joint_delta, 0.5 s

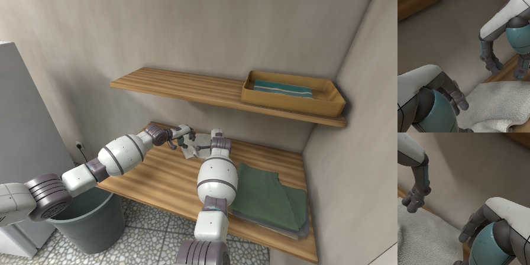R joints 61 11 -19 61 23 -35 -3, 1013 -159 848, 42 10 -90, 88 19 43, 35, tips 22 31 153, 30 86 155, 6 86 155. L joints 63 7 -32 61 19 -33 7, 988 -8 845, 41 -15 -90, -84 31 -44, 36, tips 21 -30 153, 30 -86 155, 6 -86 155. Torso joints 501. Base. Camera 200 -332 1504, 78 26 -57, 33 -94 2

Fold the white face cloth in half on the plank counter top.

R509498496470513520487501t500500500i500500500m500500500 L502495496484505513494501t500501500m500500500 B500500500
